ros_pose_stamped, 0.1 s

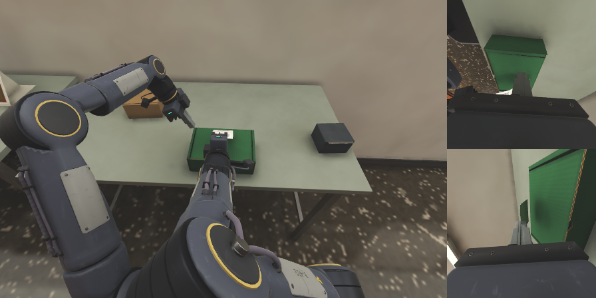R 508 9 963, 94 -6 -34, -34 2 -94, 0. L 576 120 961, -2 -43 -90, 100 -6 0, 0. Base. Head 0 50. Camera 50 2 1449, 64 0 -77, 0 -100 0
right_pose: {position: {x: 0.5083, y: 0.0094, z: 0.9626}, orientation: {x: -0.562, y: 0.595, z: -0.420, w: 0.393}}
right_gripper: {position: 0.0000}
left_pose: {position: {x: 0.5763, y: 0.1199, z: 0.9609}, orientation: {x: 0.710, y: 0.669, z: -0.157, w: 0.151}}
left_gripper: {position: 0.0000}
base: {forward: 0.0000, left: 0.0000, turn_left: 0.000}
head: {pan: 0.001, tilt: 0.872}

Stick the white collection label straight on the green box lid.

right_pose: {position: {x: 0.5065, y: 0.0095, z: 0.9357}, orientation: {x: -0.560, y: 0.597, z: -0.420, w: 0.392}}
left_pose: {position: {x: 0.5747, y: 0.0898, z: 0.9509}, orientation: {x: 0.711, y: 0.669, z: -0.157, w: 0.150}}
left_gripper: {position: 0.0002}
